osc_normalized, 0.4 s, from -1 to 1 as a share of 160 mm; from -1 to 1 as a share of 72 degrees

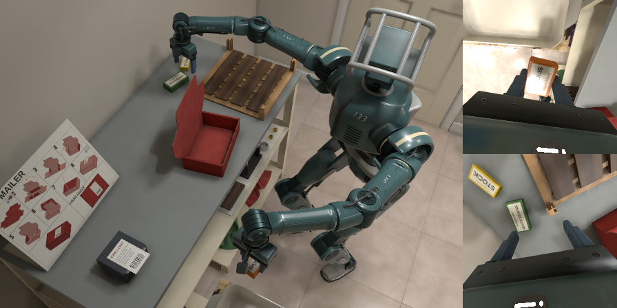R 488 -617 154, 1 0 -100, -43 90 0, 91. L 612 329 234, -1 2 -100, 49 -87 -2, 49. Base. Camera 861 763 1365, -24 -56 -79, -92 39 0

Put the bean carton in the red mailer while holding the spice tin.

[0.001, 0.002, 0.002, 0.000, 0.000, 0.000, -0.65, 0.000, 0.000, 0.000, 0.000, 0.000, 0.000, 0.25, 0.232, -0.272, -0.001]
